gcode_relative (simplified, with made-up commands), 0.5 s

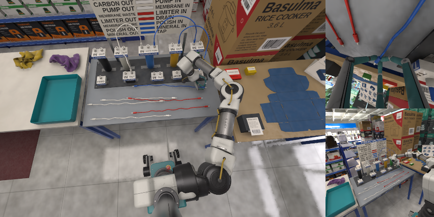R 647 -415 792, -21 -59 -78, 93 -37 4, 5, tips 0 -14 199, 3 4 196, -6 5 197. Base. Camera 162 -16 1735, 35 -5 -93, -16 -99 0

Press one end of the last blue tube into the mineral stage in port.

G91 G1 X-24.5 Y-23.7 Z74.1 A1.3 B-10.6 C-3.7 S6.7
M100 (thumb) 0.0 -5.7 2.1
M100 (index) 12.2 4.5 6.2
M100 (middle) -11.8 4.6 6.1
